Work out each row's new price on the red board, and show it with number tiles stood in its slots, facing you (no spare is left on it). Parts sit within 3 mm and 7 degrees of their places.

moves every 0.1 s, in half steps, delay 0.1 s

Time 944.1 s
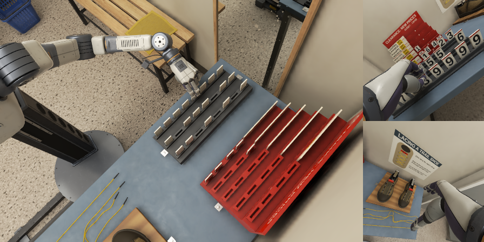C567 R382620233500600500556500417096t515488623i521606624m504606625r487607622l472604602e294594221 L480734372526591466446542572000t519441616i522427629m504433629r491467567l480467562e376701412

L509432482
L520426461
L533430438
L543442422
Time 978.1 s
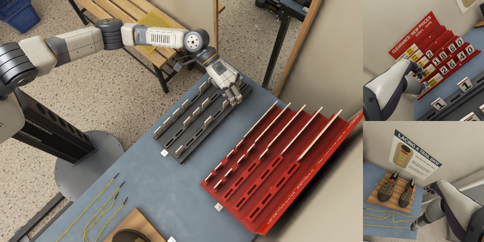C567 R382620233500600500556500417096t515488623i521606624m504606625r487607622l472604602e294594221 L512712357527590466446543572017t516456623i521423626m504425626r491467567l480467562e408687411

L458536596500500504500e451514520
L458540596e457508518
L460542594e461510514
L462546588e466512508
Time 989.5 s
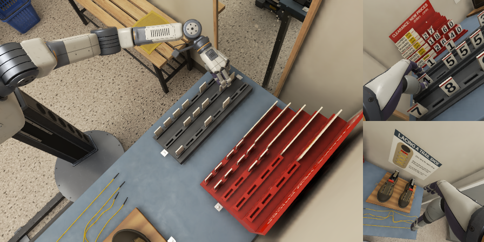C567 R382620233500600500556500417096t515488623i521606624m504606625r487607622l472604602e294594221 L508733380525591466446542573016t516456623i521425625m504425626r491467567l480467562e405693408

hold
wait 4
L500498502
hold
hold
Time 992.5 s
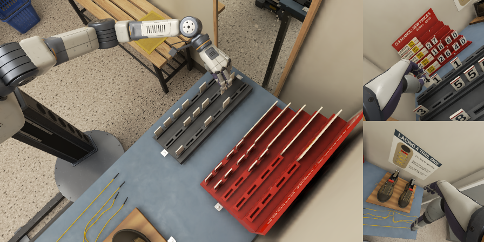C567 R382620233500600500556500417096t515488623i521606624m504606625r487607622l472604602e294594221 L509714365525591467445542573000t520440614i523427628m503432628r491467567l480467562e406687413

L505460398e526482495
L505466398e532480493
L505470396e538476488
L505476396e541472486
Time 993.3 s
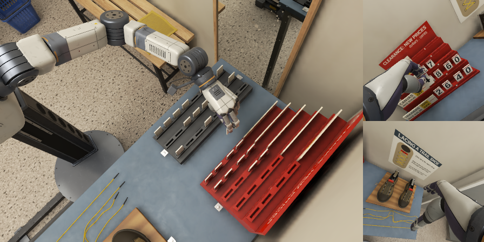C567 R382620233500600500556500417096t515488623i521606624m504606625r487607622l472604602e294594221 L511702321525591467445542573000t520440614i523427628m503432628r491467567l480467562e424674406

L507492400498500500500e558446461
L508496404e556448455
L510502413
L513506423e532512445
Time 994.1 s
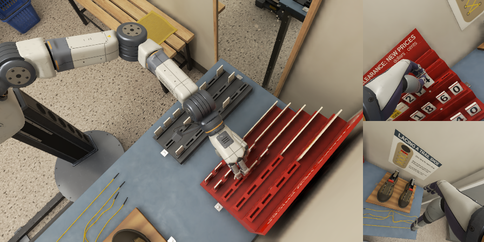C567 R382620233500600500556500417096t515488623i521606624m504606625r487607622l472604602e294594221 L515705288525591466445542572000t520440614i523427628m503432628r491467567l480467562e438674385

L505514484
hold
L502502500
hold
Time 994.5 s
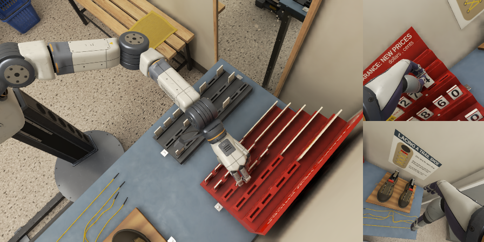C567 R382620233500600500556500417096t515488623i521606624m504606625r487607622l472604602e294594221 L516707286525591466445542572000t520440614i523427628m503432628r491467567l480467562e438676382

hold
hold
L500504502502504502500
L502508502502510506500
L502508502
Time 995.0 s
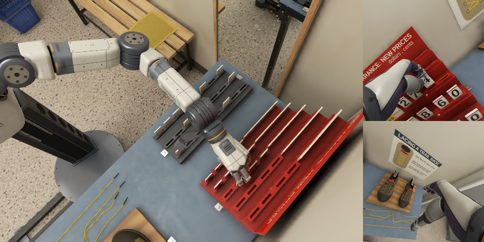C567 R382620233500600500556500417096t515488623i521606624m504606625r487607622l472604602e294594221 L516707286523591466447541574000t520440614i523427628m503432628r491467567l480467562e439676382

L502510500
L500512502
L500512500
L500510500
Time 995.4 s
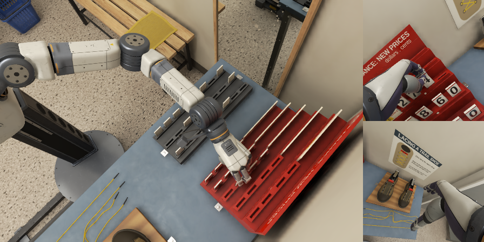C567 R382620233500600500556500417096t515488623i521606624m504606625r487607622l472604602e294594221 L516709286521592466448540575000t520440614i523427628m503432628r491467567l480467562e439676381

L500510500
L500510500
L500508500
hold
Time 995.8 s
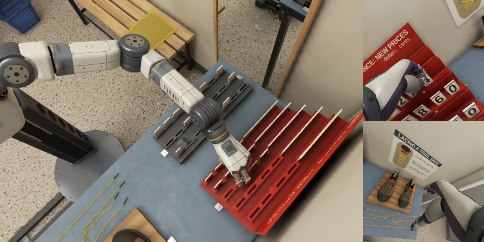C567 R382620233500600500556500417096t515488623i521606624m504606625r487607622l472604602e294594221 L516712286521592466448540575000t520440614i523427628m503432628r491467567l480467562e438677381

hold
hold
Lt497511506i498497500m500497500
hold
Lt497511506
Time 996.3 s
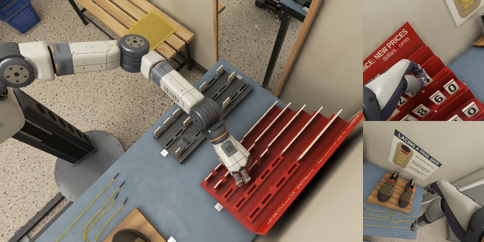C567 R382620233500600500556500417096t515488623i521606624m504606625r487607622l472604602e294594221 L516712286521592466448540575000t519443617i522426628m503431628r491467567l480467562e438677381

Lt497512505i499498500m500497500
Lt498508503i500498499m501497499
Lt499505502
Li500498500m501497500
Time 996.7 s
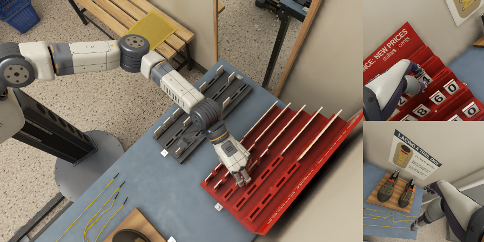C567 R382620233500600500556500417096t515488623i521606624m504606625r487607622l472604602e294594221 L516712286521592466448540575016t516456623i521423627m503427628r491467567l480467562e438677381

Li500499499m500497499
hold
Li500499499m500498499
Li500501499m500500499
Li500503500
L500498500m500501499
L500488500i500502500
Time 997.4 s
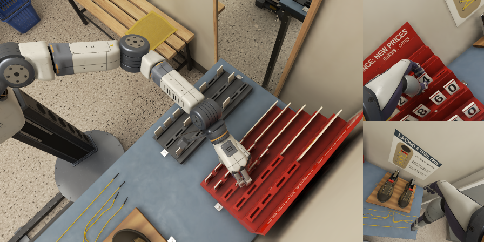C567 R382620233500600500556500417096t515488623i521606624m504606625r487607622l472604602e294594221 L516712286521592466448540575018t516457623i521423626m504424626r491467567l480467562e438677381

L500474500
L496464504
L489464513
L477476531
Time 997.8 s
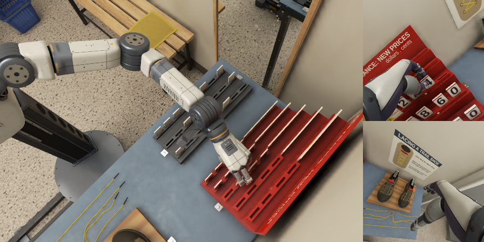C567 R382620233500600500556500417096t515488623i521606624m504606625r487607622l472604602e294594221 L516706287521592466448540575017t516457623i521425626m504425625r491467567l480467562e439674384

L468488545e493434566
L462496552e491418570
L464500546e487438557
L466506538500500500500e478478545
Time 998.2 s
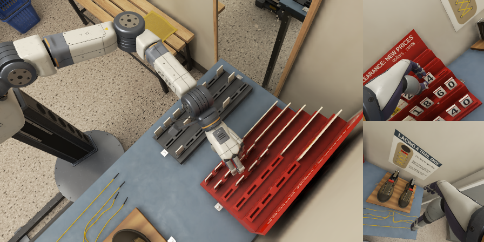C567 R382620233500600500556500417096t515488623i521606624m504606625r487607622l472604602e294594221 L509704296522591466448540575017t516457623i521425626m504425625r491467567l480467562e437660397

L468508536e468522537
L468512541
L461514556500498500500
L447522574
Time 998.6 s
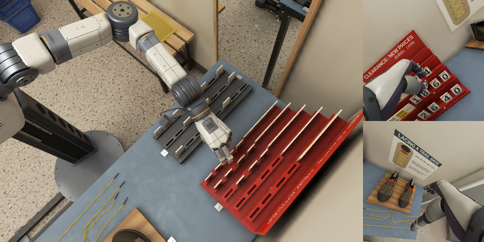C567 R382620233500600500556500417096t515488623i521606624m504606625r487607622l472604602e294594221 L503705303522591466448541575017t516457623i521425626m504425625r491467567l480467562e431665403

L438528587500498498500
L438530589500498498500
L438534587500496498500e400534553
L438538585
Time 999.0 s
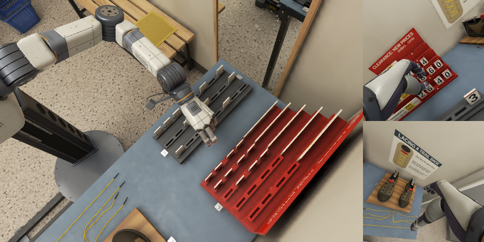C567 R382620233500600500556500417096t515488623i521606624m504606625r487607622l472604602e294594221 L491710320524591466447542574017t516457623i521425626m504425625r491467567l480467562e412677414

L440542583500498500500e393538531
L440548581e389544517
L449552566500500500500
L464554546
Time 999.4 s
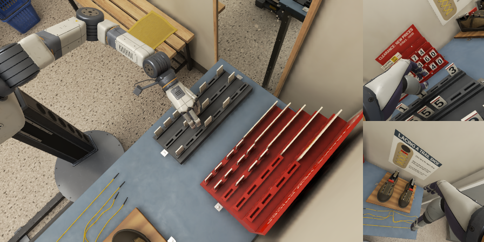C567 R382620233500600500556500417096t515488623i521606624m504606625r487607622l472604602e294594221 L477720339525591466445542572017t516457623i521425626m504425625r491467567l480467562e385686422

L483552525500500500500
L494552510
L500540500
L500526500
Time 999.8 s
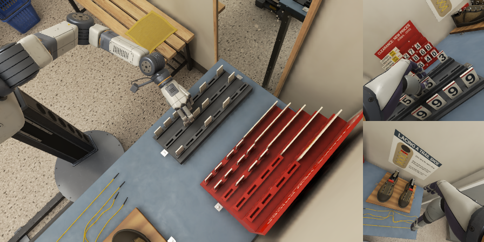C567 R382620233500600500556500417096t515488623i521606624m504606625r487607622l472604602e294594221 L473731344526590466446543572017t516457623i521425626m504425625r491467567l480467562e380690421

L500512500
hold
hold
Lt501496499i500503500m500503500
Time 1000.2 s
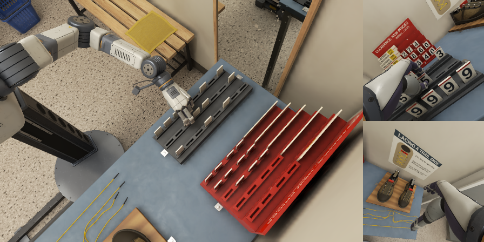C567 R382620233500600500556500417096t515488623i521606624m504606625r487607622l472604602e294594221 L473733344526591466446542572017t516457623i521425626m504425625r491467567l480467562e380691420

Lt502488495i502502501m499503501
Li502502501
Lt502490495i501503500m499503500
Lt502493496i500502501m500503501
Li500502501
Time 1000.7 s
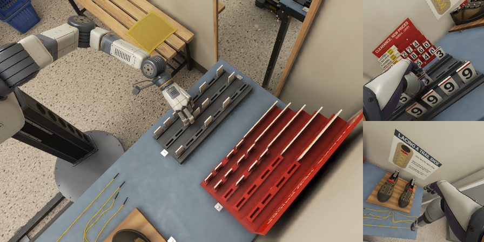C567 R382620233500600500556500417096t515488623i521606624m504606625r487607622l472604602e294594221 L473733344526591466446542572001t518445618i522428626m503428626r491467567l480467562e380691420

Lt502494496i500502500m500503500
Lt502493495i500502501m500503501
Lt502492494i500502500
Lt501492494i500503500
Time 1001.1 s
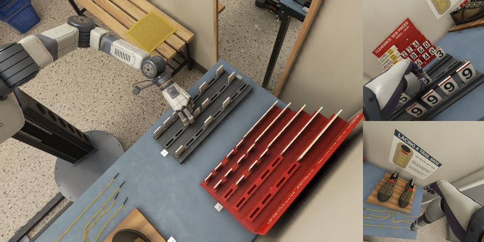C567 R382620233500600500556500417096t515488623i521606624m504606625r487607622l472604602e294594221 L473733344526591466446542572000t520441615i523427628m503431627r491467567l480467562e380691420

Lt500493496m501503500
Lt499495498m501503500
L500498500
L500488500
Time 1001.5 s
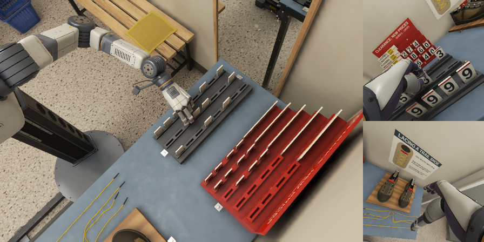C567 R382620233500600500556500417096t515488623i521606624m504606625r487607622l472604602e294594221 L473733344526591466446542572000t520439614i523426628m503431629r491467567l480467562e380691420

L500474498
L504460490
L511452477
L524448453
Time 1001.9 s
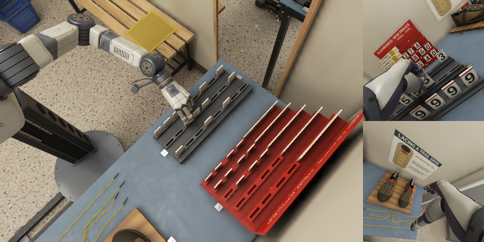C567 R382620233500600500556500417096t515488623i521606624m504606625r487607622l472604602e294594221 L474727343526591466446542572000t520439615i523426628m504431629r491467567l480467562e383688422

L535448428
L542452414
L546456408
L546460406
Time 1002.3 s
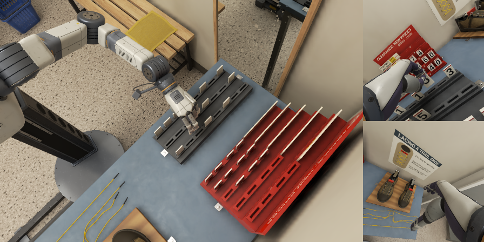C567 R382620233500600500556500417096t515488623i521606624m504606625r487607622l472604602e294594221 L480718330525591466446542573000t520439615i523426628m504431629r491467567l480467562e395686419

L546464406
L546468404
L546472406
L548474404
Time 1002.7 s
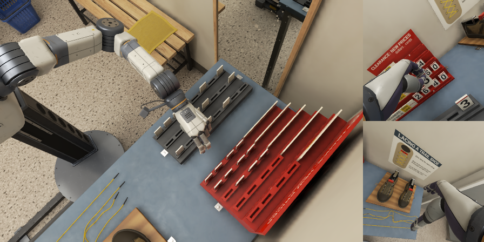C567 R382620233500600500556500417096t515488623i521606624m504606625r487607622l472604602e294594221 L491709308525591466446542573000t520439615i523426628m504431629r491467567l480467562e418685404

L548476404
L548482406
L546490410
L539498426
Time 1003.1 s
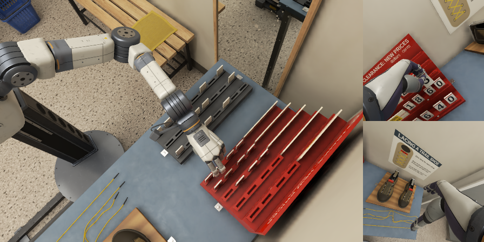C567 R382620233500600500556500417096t515488623i521606624m504606625r487607622l472604602e294594221 L501705288525591467445542573000t520439615i523426628m504431629r491467567l480467562e432683387

L529506443
L516512463
L509512480
L504508492
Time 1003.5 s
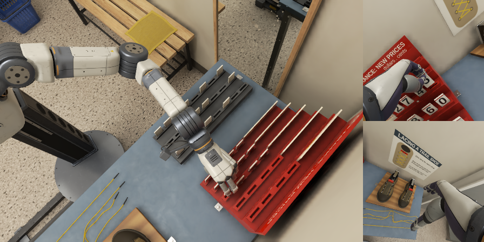C567 R382620233500600500556500417096t515488623i521606624m504606625r487607622l472604602e294594221 L507706277525591467445542573000t520439615i523426628m504431629r491467567l480467562e435685377

hold
hold
L498502500
L498506500502500500500
L498510500504500502500
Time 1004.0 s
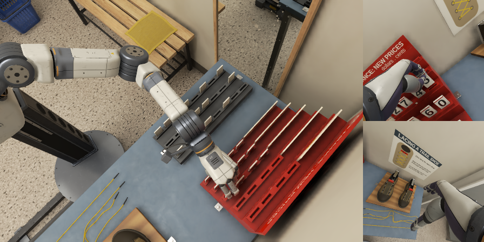C567 R382620233500600500556500417096t515488623i521606624m504606625r487607622l472604602e294594221 L507707277526591466446542573000t520439615i523426628m504431629r491467567l480467562e435686377

L500510500
L500510500
L500510500
L500512500
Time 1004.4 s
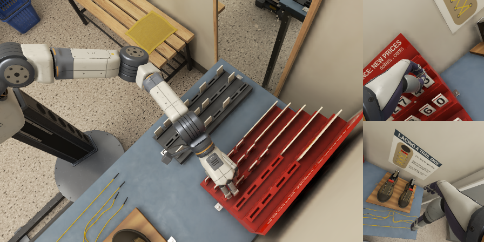C567 R382620233500600500556500417096t515488623i521606624m504606625r487607622l472604602e294594221 L507709277525591468445541573000t520439615i523426628m504431629r491467567l480467562e435686377

L500512500
L498512500
L498510500
L500506500
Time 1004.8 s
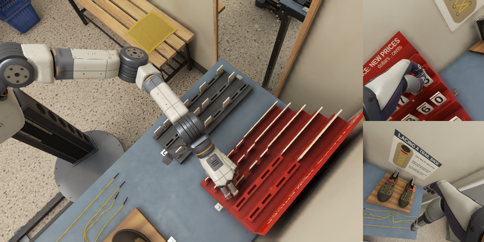C567 R382620233500600500556500417096t515488623i521606624m504606625r487607622l472604602e294594221 L507711277525591468445540573000t520439615i523426628m504431629r491467567l480467562e434687376

hold
L500502500
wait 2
Lt498511506i498497500m500496500
Lm500497500
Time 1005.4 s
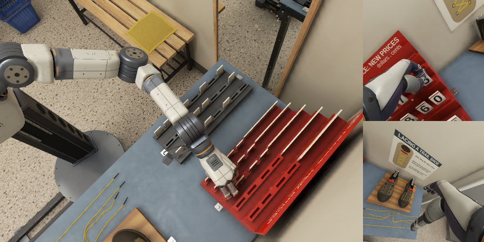C567 R382620233500600500556500417096t515488623i521606624m504606625r487607622l472604602e294594221 L507712277525591468445541573000t520439614i523426628m504431629r491467567l480467562e434687376

Lt498511506m500497500
Lt498512505i499498500m500497500
Lt498510504i500498500
Lt498507502m500497499
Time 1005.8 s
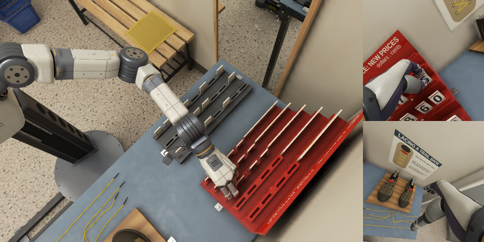C567 R382620233500600500556500417096t515488623i521606624m504606625r487607622l472604602e294594221 L507712277525591468445540573010t517451621i521423628m504427629r491467567l480467562e434687376

Lt499502501i501498500
Li500498500m500497500
Lt500499500i500498500m500497499
Li500498499
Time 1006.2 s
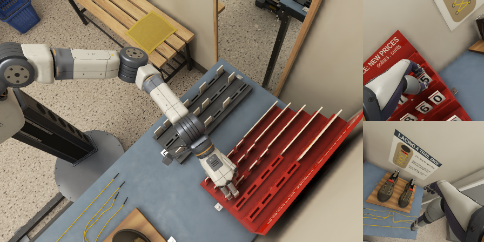C567 R382620233500600500556500417096t515488623i521606624m504606625r487607622l472604602e294594221 L507712277525591468445540573019t516457624i521421628m503424628r491467567l480467562e434687376

Li500498499
Lm500501499
Li500501500
L500498500i500502500
L500488500m500501499
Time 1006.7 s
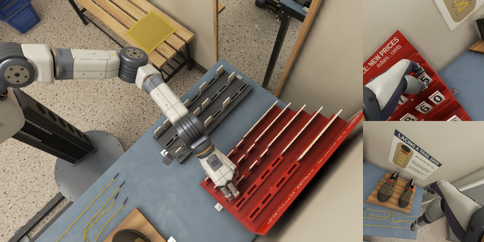C567 R382620233500600500556500417096t515488623i521606624m504606625r487607622l472604602e294594221 L507712277525591468445541573020t516457623i521420627m504423627r491467567l480467562e434687376

L500476500
L496464502m500501499
L490462510
L471472529
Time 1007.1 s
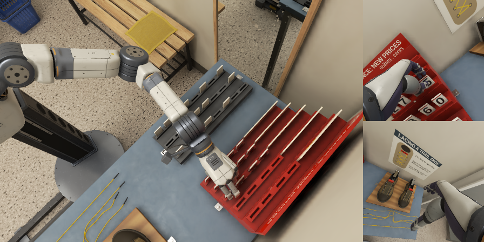C567 R382620233500600500556500417096t515488623i521606624m504606625r487607622l472604602e294594221 L506707277525591468445541573019t516457623i521421627m504424626r491467567l480467562e435685378

L450484550
L433500563
L425512569
L423524572498500500500e432518579
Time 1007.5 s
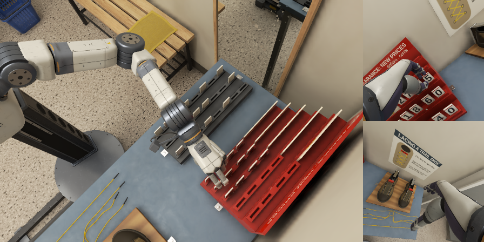C567 R382620233500600500556500417096t515488623i521606624m504606625r487607622l472604602e294594221 L497704286525591468445541573019t516457623i521421627m504425625r491467567l480467562e431682390

L425530571e419530570
L427534571e413530566
L429538571500500500500
L431546569
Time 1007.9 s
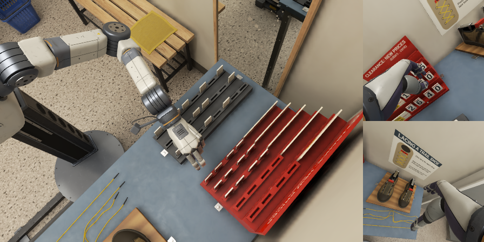C567 R382620233500600500556500417096t515488623i521606624m504606625r487607622l472604602e294594221 L482709301525591467445542573019t516457623i521421627m504425625r491467567l480467562e415687405

L437552563498500500500
L450556548
L469556531
L485552515
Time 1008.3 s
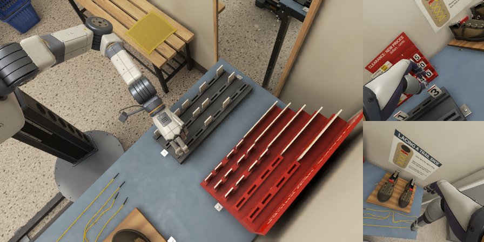C567 R382620233500600500556500417096t515488623i521606624m504606625r487607622l472604602e294594221 L468721315526590466445543572019t516457623i521421627m504425625r491467567l480467562e394690416

L496548504
L500534500
L500520500
L500508500
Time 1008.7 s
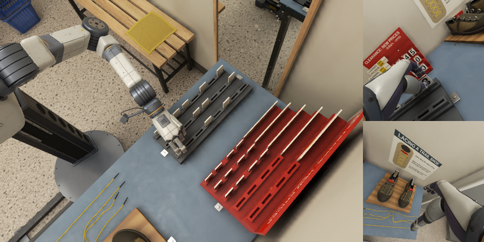C567 R382620233500600500556500417096t515488623i521606624m504606625r487607622l472604602e294594221 L466729316526590466445543572019t516457623i521421627m504425625r491467567l480467562e393692416

hold
hold
hold
L500500500t502489495i500506500m500503501
Li502503501
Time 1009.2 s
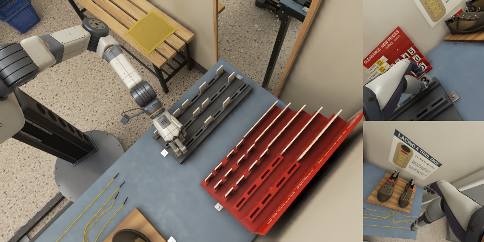C567 R382620233500600500556500417096t515488623i521606624m504606625r487607622l472604602e294594221 L467730316525591466445542572019t516456623i521421627m504425625r491467567l480467562e393692416

Lt502489496
Lt502493496i501503501m500503501
Lt501495497i500502501
Li500503500m500503500
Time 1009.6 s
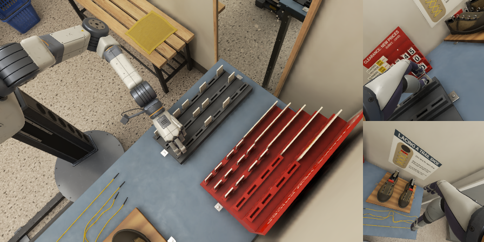C567 R382620233500600500556500417096t515488623i521606624m504606625r487607622l472604602e294594221 L466730316525591466445542572002t519444618i523425628m504428627r491467567l480467562e393692416

Lt501496497i500504500m500503501
Lt501495496i500506500
Lt501494496m500503501
Lt501494495m500503500
Lt501493495i500504499m500504499
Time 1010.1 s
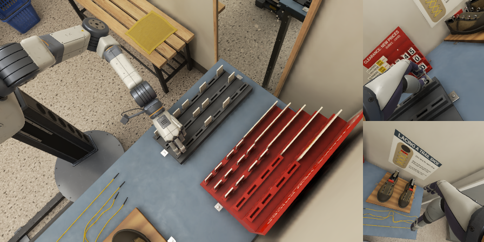C567 R382620233500600500556500417096t515488623i521606624m504606625r487607622l472604602e294594221 L466730316526591466445543572000t519441615i523427629m504431628r491467567l480467562e393692416

Lt501493496
L500500500
L500488500
L502476500
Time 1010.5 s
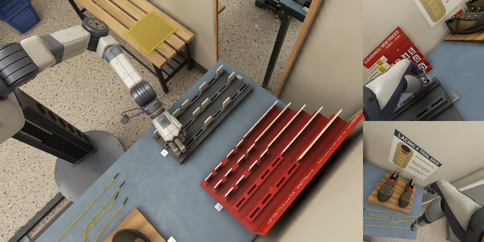C567 R382620233500600500556500417096t515488623i521606624m504606625r487607622l472604602e294594221 L466729316525591466445542572000t520440615i523427628m503432628r491467567l480467562e393691416

L508462498
L518454495
L544446492
L567444487
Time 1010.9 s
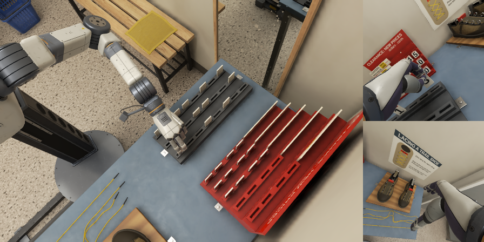C567 R382620233500600500556500417096t515488623i521606624m504606625r487607622l472604602e294594221 L471720315526591466445542572000t520440615i523427628m503432628r491467567l480467562e398688416

L583446482
L591450480
L593454480
L593456482
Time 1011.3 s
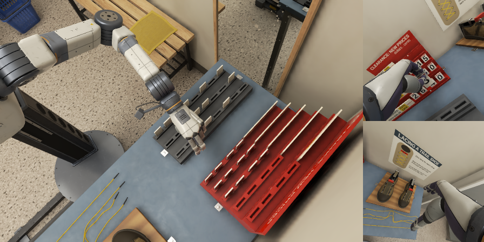C567 R382620233500600500556500417096t515488623i521606624m504606625r487607622l472604602e294594221 L489709311525591466445542572000t520440615i523427628m503432628r491467567l480467562e416678411

L593460480
L595462480
L589466480
L585468480500502500500
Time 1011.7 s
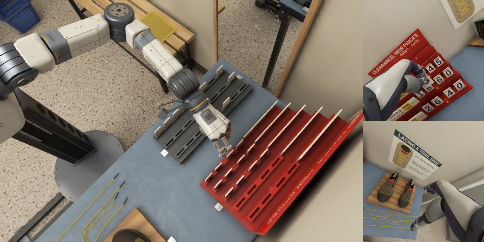C567 R382620233500600500556500417096t515488623i521606624m504606625r487607622l472604602e294594221 L509701307525591466445542572000t520440615i523427628m503432628r491467567l480467562e431664403

L573474485
L562478491500498498500
L550484494e516526463
L548488490e512558453
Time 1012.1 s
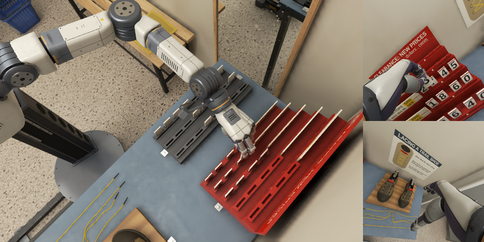C567 R382620233500600500556500417096t515488623i521606624m504606625r487607622l472604602e294594221 L522697304525591466446542572000t520440615i523427628m503432628r491467567l480467562e439658395

L555488485e513570435
L569486483e520568407
L575488479e523552387
L563496477e521526395
